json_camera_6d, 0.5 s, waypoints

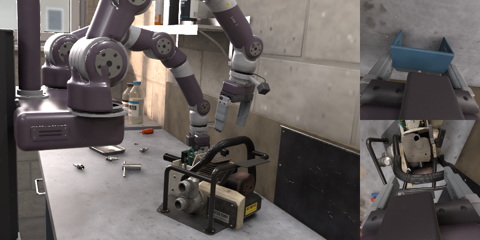R 144 10 1159, -18 94 30, 68 -11 73, 94. L 71 167 1516, 0 98 22, -31 -21 93, 90. Base. Camera 1394, 5 -98 -20
{"right": {"position": [0.144, 0.010, 1.159], "rotation": [-0.713, -0.337, 0.615, 0.678, -0.106, 0.728], "gripper": 0.094}, "left": {"position": [0.071, 0.167, 1.516], "rotation": [-0.951, 0.070, -0.301, -0.309, -0.208, 0.928], "gripper": 0.090}, "base": [0.000, 0.000, 0.000]}

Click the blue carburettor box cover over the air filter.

{"right": {"position": [0.144, 0.010, 1.159], "rotation": [-0.713, -0.337, 0.615, 0.678, -0.106, 0.728], "gripper": 0.094}, "left": {"position": [0.068, 0.157, 1.513], "rotation": [-0.953, 0.071, -0.296, -0.304, -0.205, 0.930], "gripper": 0.080}, "base": [0.000, 0.000, 0.000]}
